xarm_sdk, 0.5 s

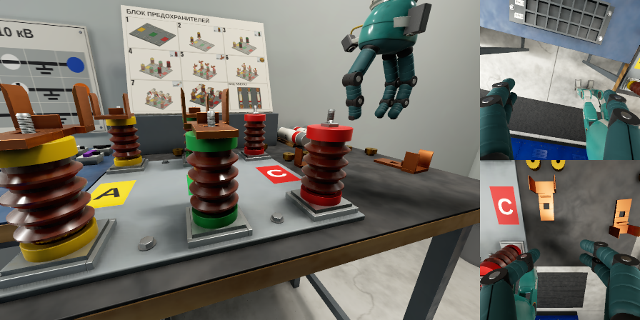R 371 -394 133, 0 -1 -100, -12 -99 1, 59, tips 0 -39 146, 12 38 146, -12 38 147. L 478 406 298, -1 0 -100, 0 -100 0, 126, tips 0 75 145, 12 -74 147, -12 -74 147. Base. Camera 180 -43 145, 85 -44 -29, -46 -89 0
right.set_servo_cartesian([370.7, -394.3, 133.0, 179.7, -0.2, -6.7])
right.set_gripper_position(401)
right.move_thumb(0.0, -39.0, 145.8)
right.move_index(11.5, 37.5, 146.4)
right.move_middle(-11.5, 37.5, 146.6)
left.set_servo_cartesian([477.8, 405.6, 298.1, -179.9, 0.4, 0.0])
left.set_gripper_position(850)
left.move_thumb(0.0, 75.1, 145.4)
left.move_index(11.5, -74.0, 146.6)
left.move_middle(-11.5, -74.0, 146.6)
base.move(0.0, 0.0, 0.0)

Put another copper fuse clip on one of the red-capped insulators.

right.set_servo_cartesian([354.4, -530.3, 85.7, 179.9, -0.1, -5.1])
right.set_gripper_position(405)
right.move_thumb(0.0, -39.0, 145.9)
right.move_index(11.5, 37.9, 146.5)
right.move_middle(-11.5, 37.9, 146.6)
left.set_servo_cartesian([477.6, 405.7, 298.3, -179.8, 0.3, 0.0])
base.move(0.2, -0.1, 0.0)
